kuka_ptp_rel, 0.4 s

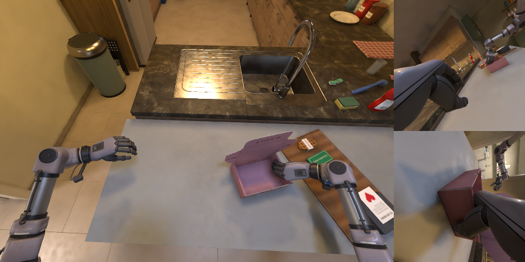R joints 5 43 89 92 -76 -129, 478 -386 866, 61 21 -76, -34 94 -2, 5, tips 16 39 123, 22 60 125, 5 59 126, -12 57 122, -31 63 109. L joints 11 42 96 112 -72 -64, 490 272 993, 16 -61 -77, -32 71 -63, 26, tips 15 -26 125, 22 -67 125, 5 -67 126, -13 -68 122, -32 -68 109. Torso joints 498. Base. Head 0 58. Camera 229 0 1597, 53 0 -85, 0 -100 0

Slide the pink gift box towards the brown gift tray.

R: PTP_REL {A1 0.53, A2 -0.20, A3 -0.59, A4 -0.15, A5 -0.35, A6 -0.20}
R: GRIP(0.7)
R: SET_thumb({thumb_x -0.8, thumb_y -5.9, thumb_z 2.5})
R: SET_index({index_x 0.0, index_y 4.1, index_z 1.8})
R: SET_middle({middle_x 0.0, middle_y 2.2, middle_z 1.2})
R: SET_ring({ring_x 0.0, ring_y 0.9, ring_z 0.6})
L: PTP_REL {A1 0.05, A2 0.00, A3 -0.05, A4 0.00, A5 -0.03, A6 -0.01}
